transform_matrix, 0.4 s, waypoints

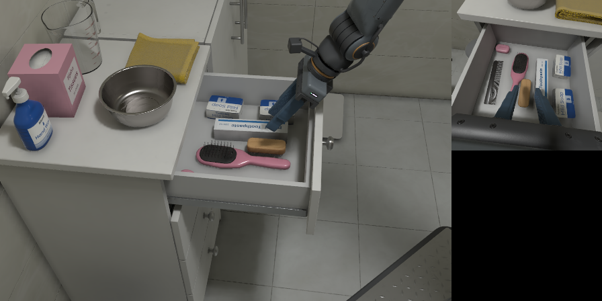R 559 275 116, 36 40 -84, 71 -71 -3, 40. Camera -71 830 898, 57 -38 -73, -59 -81 -5
matrix: 0.605 0.708 0.363 0.559 0.583 -0.705 0.403 0.275 0.542 -0.032 -0.840 0.116; gripper: 0.040

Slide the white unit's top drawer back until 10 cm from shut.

matrix: 0.623 0.705 0.339 0.511 0.501 -0.692 0.519 0.206 0.601 -0.154 -0.785 0.161; gripper: 0.061
